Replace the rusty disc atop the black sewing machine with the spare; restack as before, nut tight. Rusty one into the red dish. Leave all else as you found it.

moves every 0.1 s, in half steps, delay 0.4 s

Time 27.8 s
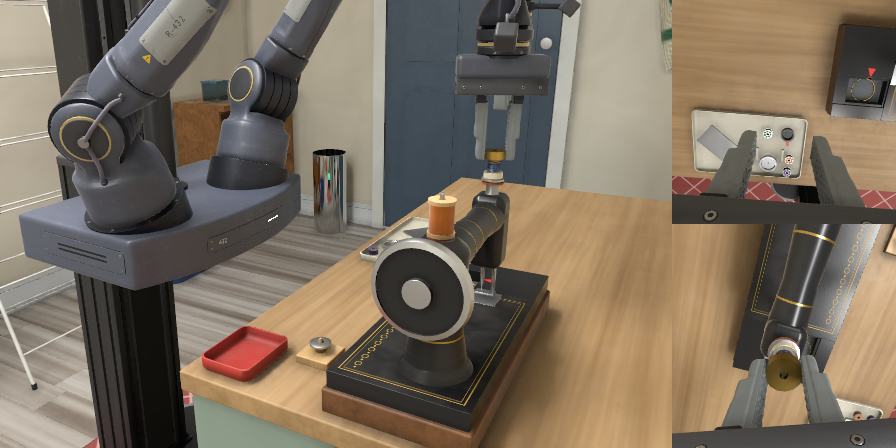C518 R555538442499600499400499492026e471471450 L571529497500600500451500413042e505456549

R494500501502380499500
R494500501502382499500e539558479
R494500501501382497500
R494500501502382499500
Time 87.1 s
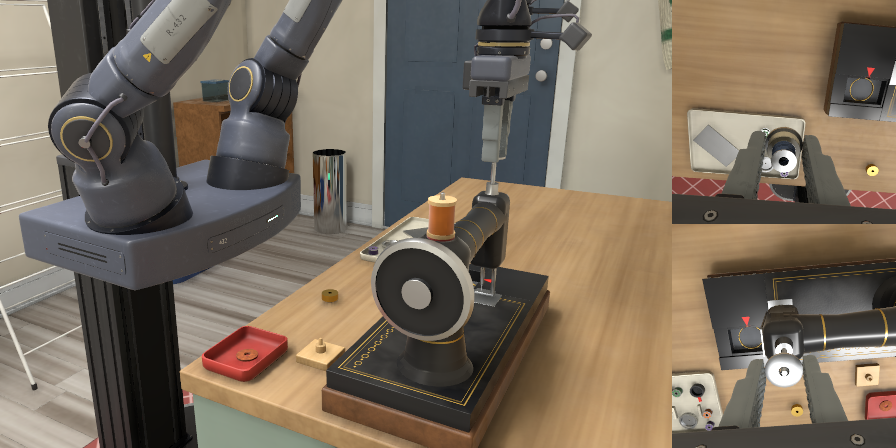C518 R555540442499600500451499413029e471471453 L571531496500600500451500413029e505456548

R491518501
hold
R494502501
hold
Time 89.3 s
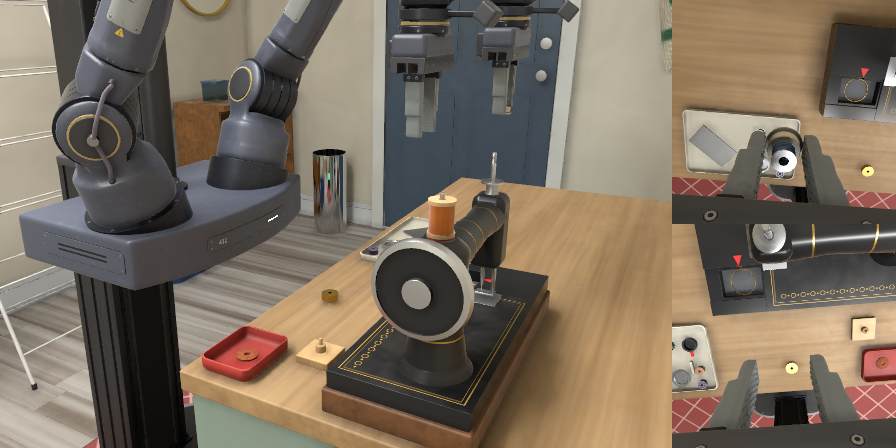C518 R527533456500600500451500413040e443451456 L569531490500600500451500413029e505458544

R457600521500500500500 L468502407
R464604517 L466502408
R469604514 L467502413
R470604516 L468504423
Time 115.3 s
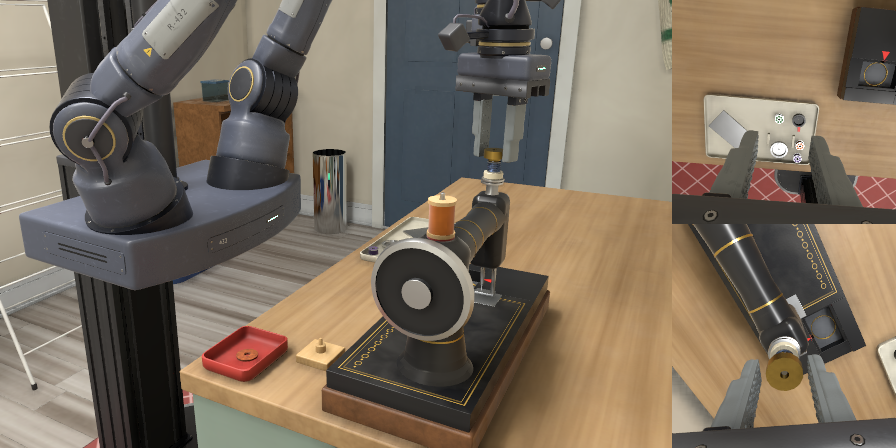C518 R555538442500600500424500564036e472470457 L568526506500600500451500413040e499453556

R491504501500382500500
R491504501500382500500
R492504502500382500500
R492502502500382500500
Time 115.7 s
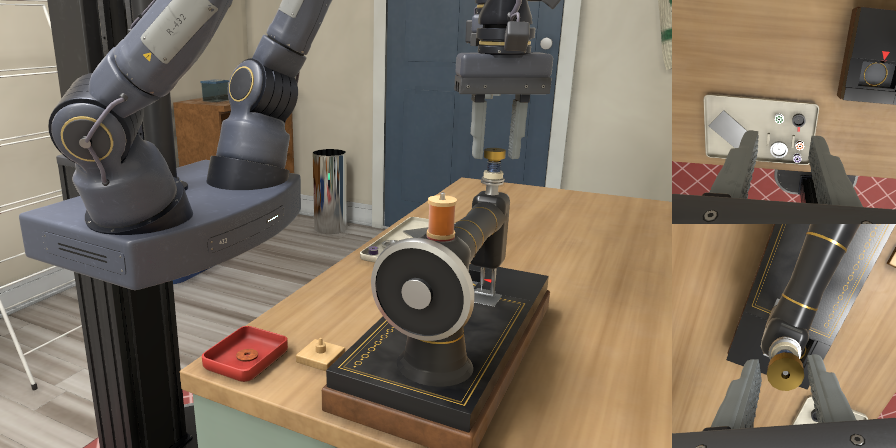C518 R555538442500600500402500480036e471471453 L568526506500600500451500413040e499453556

R492502502500384500500
R491502501500384500500
R492504502500380500500
R494502501500382500500
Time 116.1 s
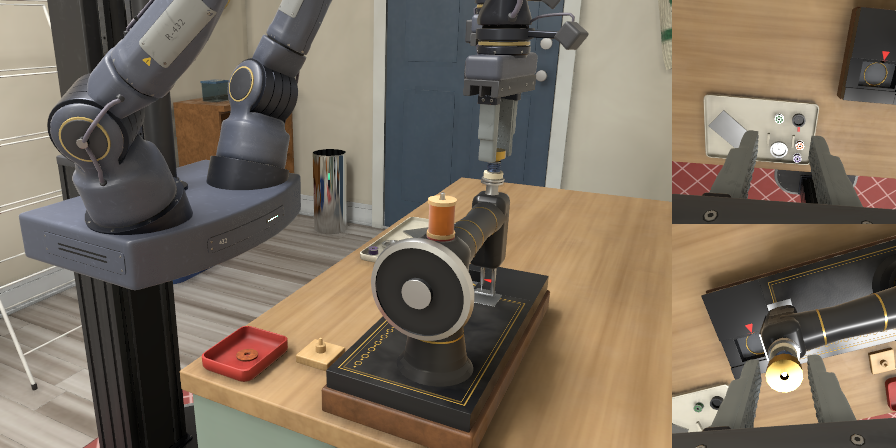C518 R555538442500600500455500411036e471471449 L568526506500600500451500413040e499453556

R494502501500382500500
R491502501500382500500
R491504501500380500500
R494502501500382500500
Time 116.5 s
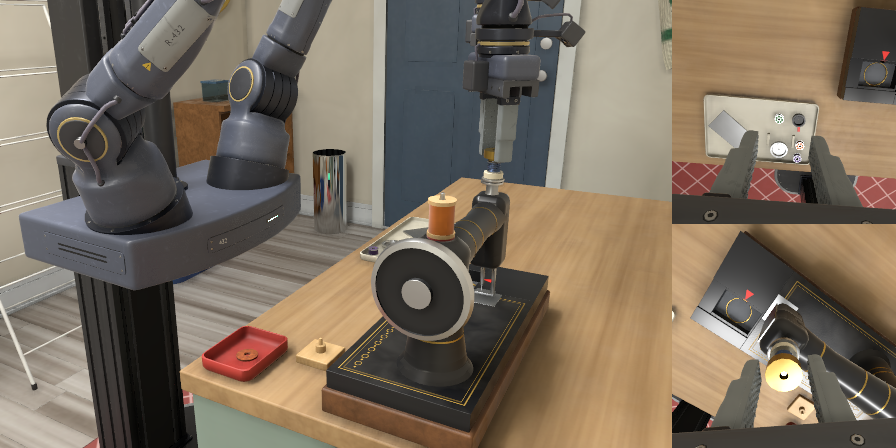C518 R555538442500600500541500409036e471473445 L568526506500600500451500413040e499453556

R494502501500382500500
R492502502500380500500
R492502502500380500500
R494500501502384499500
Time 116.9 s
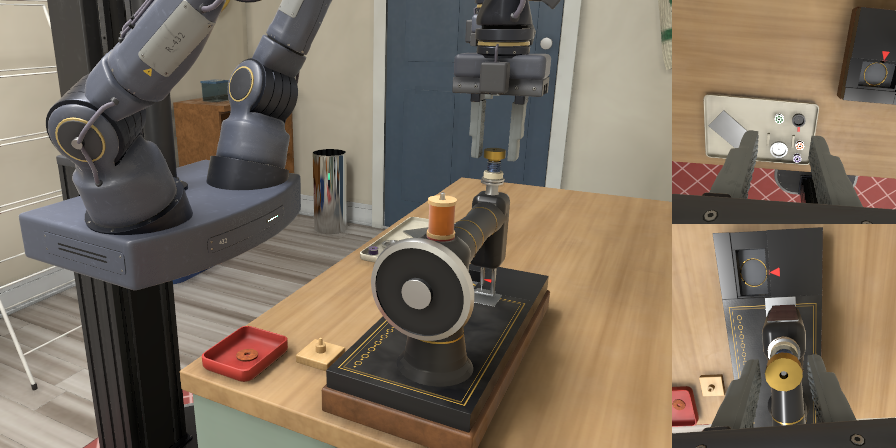C518 R555538442500600500597500474036e471474442 L568526506500600500451500413040e499453556

R494500501502382499500
R493502500499410498500
R492504502499454498500
hold
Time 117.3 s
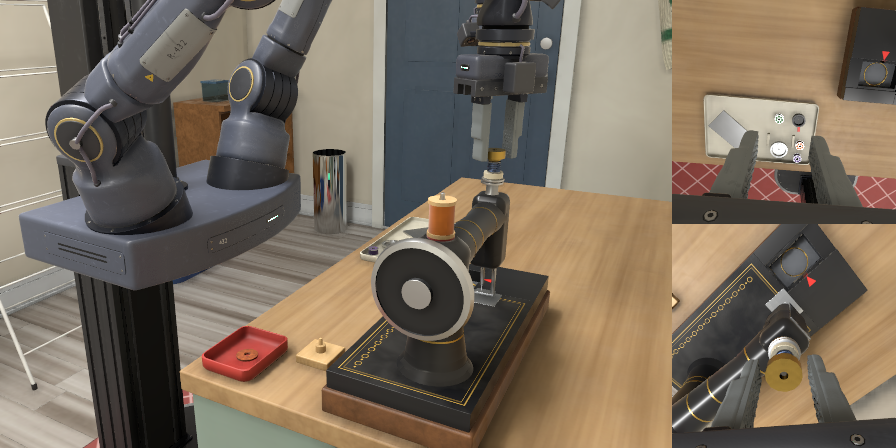C518 R555538442499600500580500560036e471476439 L568526506500600500451500413040e499453556

R494500501
hold
hold
hold
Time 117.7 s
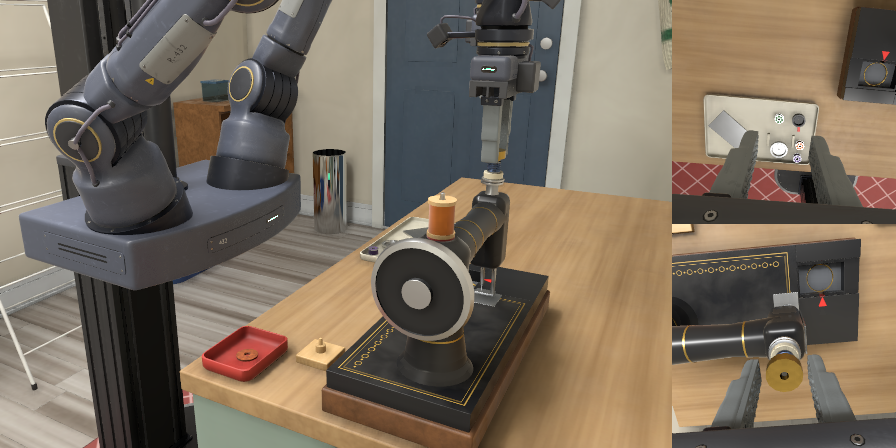C518 R555538442500600500549500587036e471476438 L568526506500600500451500413040e499453556

hold
hold
R494500501500500500496
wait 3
R492502502500500500487
hold
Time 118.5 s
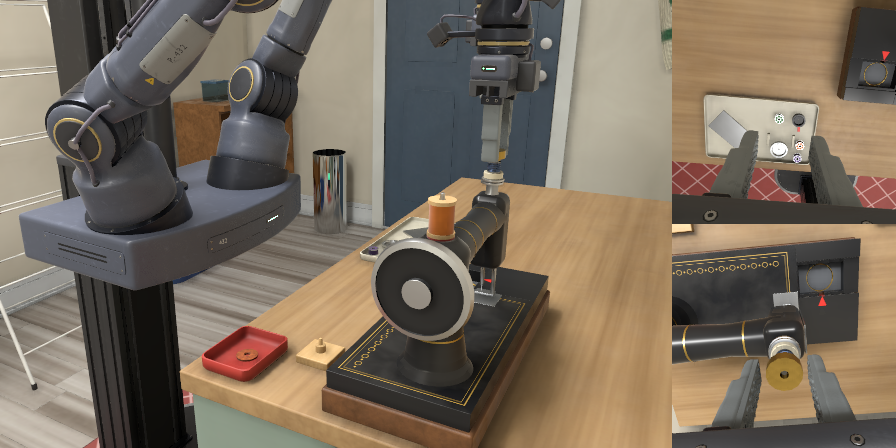C518 R555538442500600500549500587036e471476438 L568526506500600500451500413040e499453556

hold
hold
R492502502500526500500
R492502502500574500490
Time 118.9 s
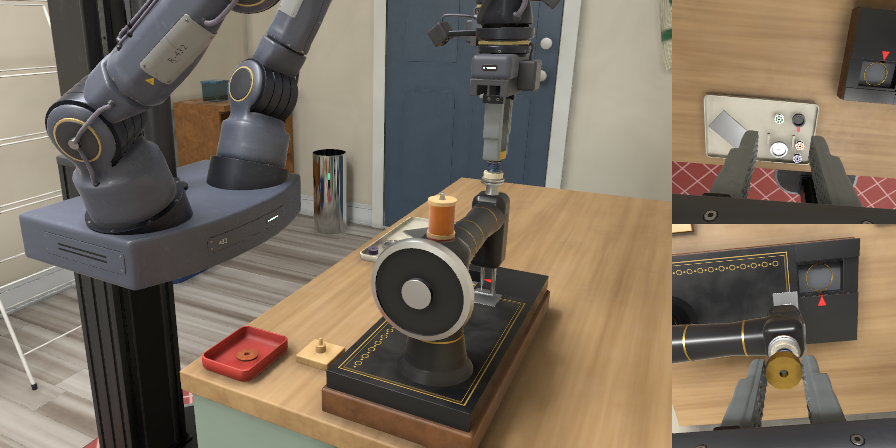C518 R555538442500600500549500587027e471476438 L568526506500600500451500413040e499453556

R492502502500606500500
R492502502500614500500e541544515
R492504502500618500500
R494504501500618500500
R495504503498614501500
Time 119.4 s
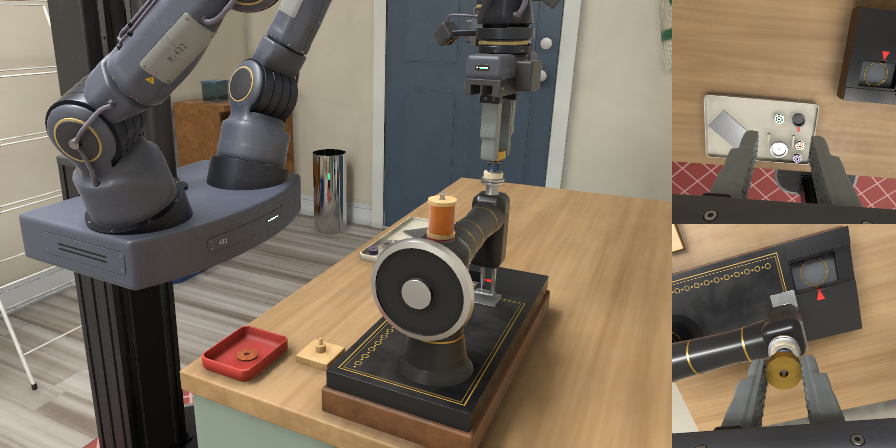C518 R555538442500600500577500563027e471476439 L568526506500600500451500413040e499453556

R495504503498616501500
R495504503497616499500
R495504503497616499500
R495504503499618498500
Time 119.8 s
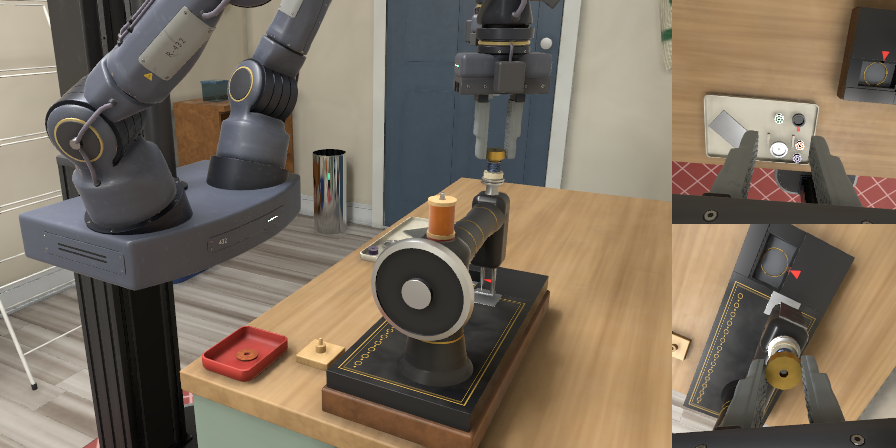C518 R555538442500600501598500479027e471475442 L567526506500600500451500413040e499453556

R497504502499620498500
R497504502499618498500
R496504500499618498500
R496504500499618498500
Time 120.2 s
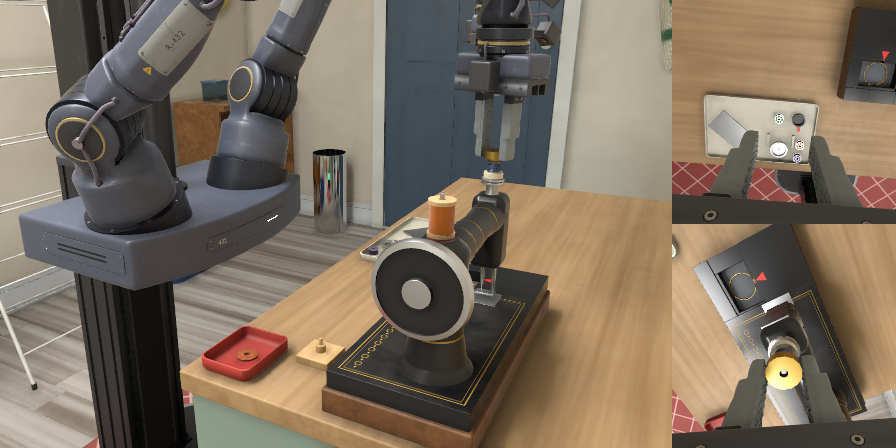C518 R554538442499600500546500411027e471473445 L568526506500600500451500413040e499453556

R496504500499620498500
R496504500499616498500
R496504500497620499500
R496504500497620499500
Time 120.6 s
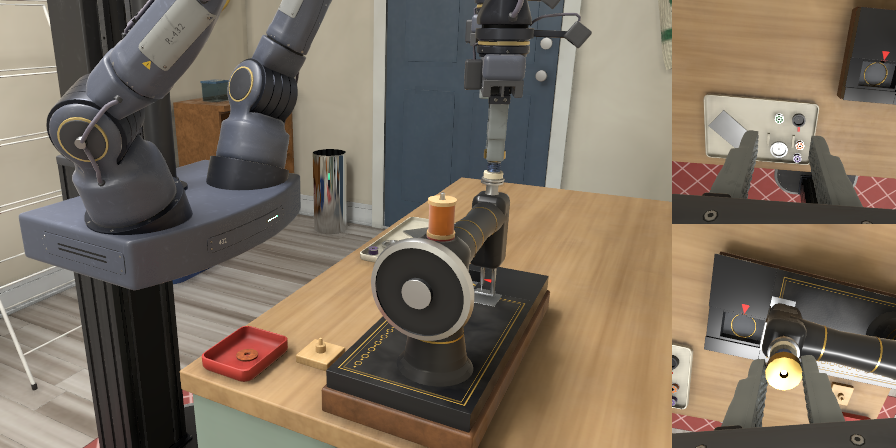C518 R555538442499600500458500409026e471472449 L568526506500600500451500413040e499453556

R496502500497618499500
R495502499499616498500
R495502499499618498500
R495502499498618501500
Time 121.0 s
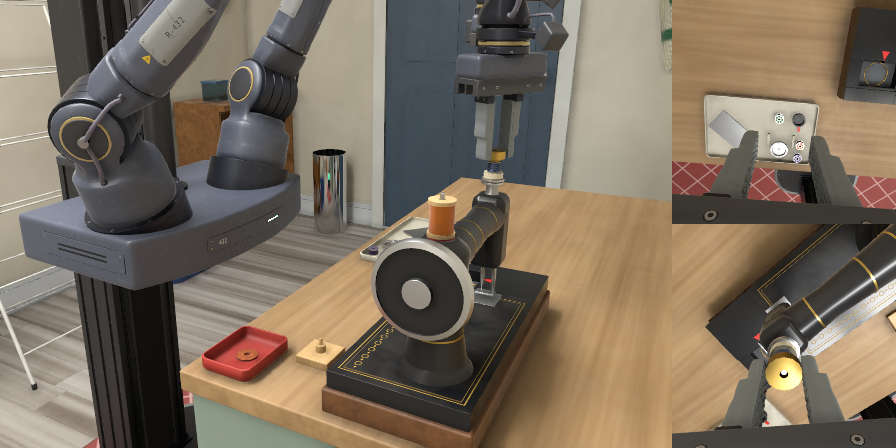C518 R555538442500600500403500476026e471471453 L568526506500600500451500413040e499453556

R493502500498618501500
R493502500497590499510
R493502500497544499500
hold
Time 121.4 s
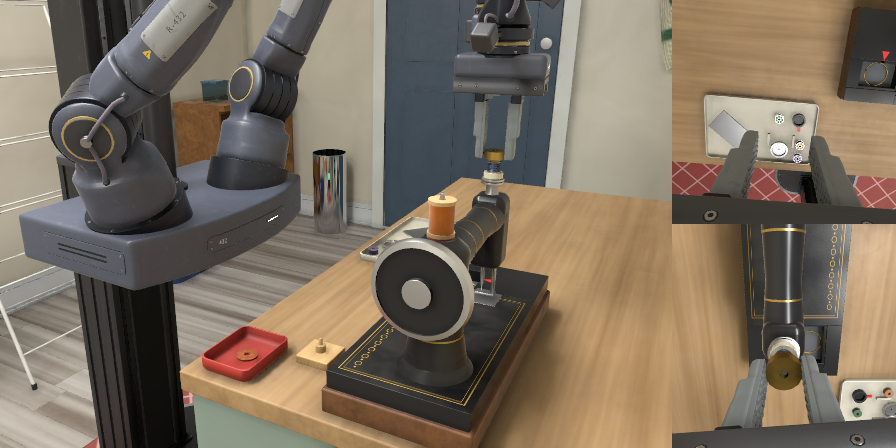C518 R555538442500600501420500561026e472471457 L568526506500600500451500413040e499453556

hold
hold
hold
R494502501500474500500
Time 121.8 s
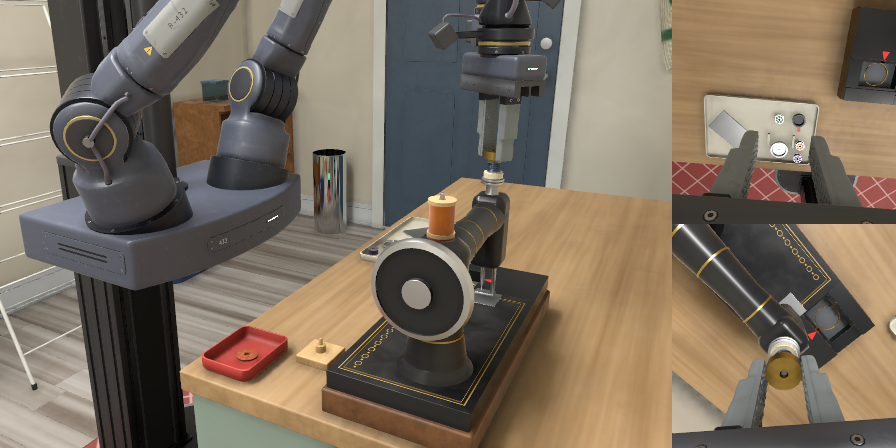C518 R555538442500600500462500592028e472471459 L568526506500600500451500413040e499453556

R494502501500426500500
R491502501500394500500
R491502501500382500500
R491502501500380500500
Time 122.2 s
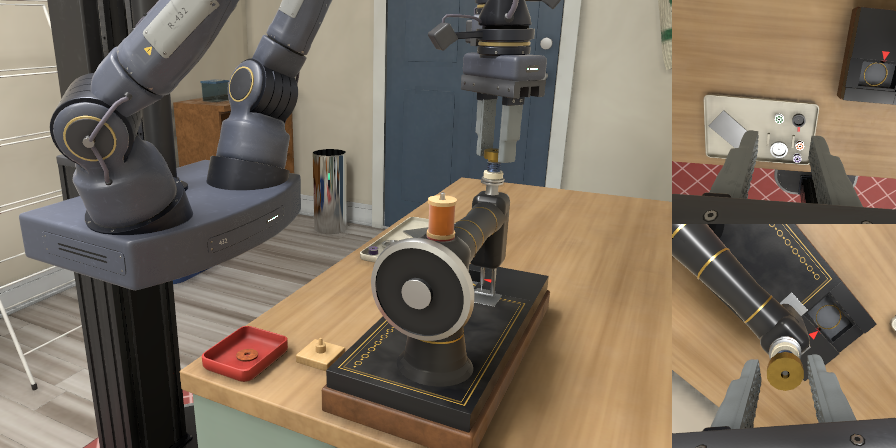C518 R555538442500600500459500591036e472471459 L568526506500600500451500413040e499453556

R493502500500382500500
R493502500500384500500
R491502501500384500500
R489502502500382500500
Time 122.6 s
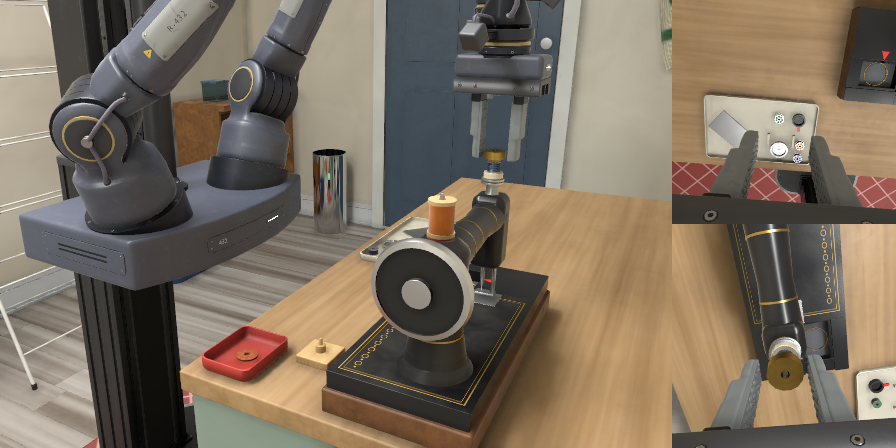C518 R555538442500600500406500535036e472471455 L568526506500600500451500413040e499453556

R492502502500382500500
R494504501500382500500
R492504502500382500500
R492502502500382500500
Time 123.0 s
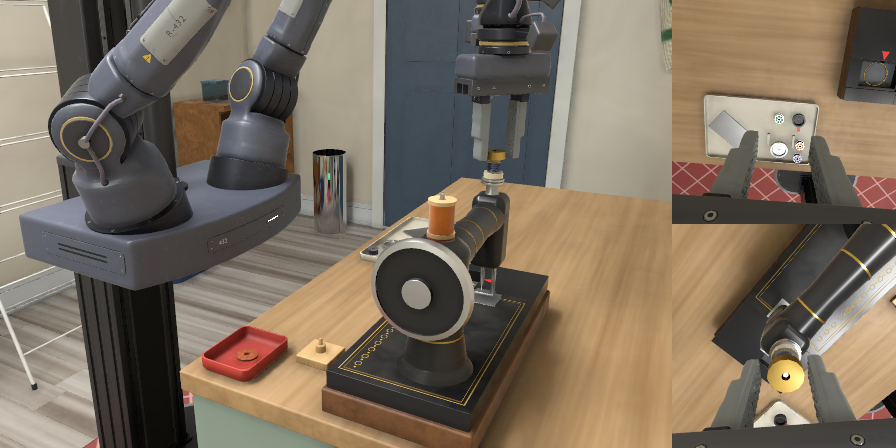C518 R555538442500600500414500449036e471471451 L568526506500600500451500413040e499453556

R492502502500382500500
R493504500500384500500
R494502501500382500500
R492502502500384500500
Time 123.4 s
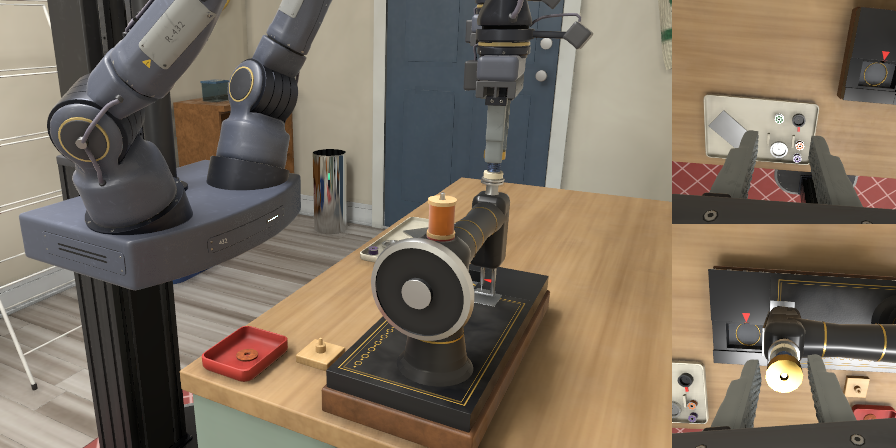C518 R555538442500600500487500401036e471472447 L568526506500600500451500413040e499453556

R492502502500384500500
R492502502500382500500
R491502501500380500500
R492502502499382498500
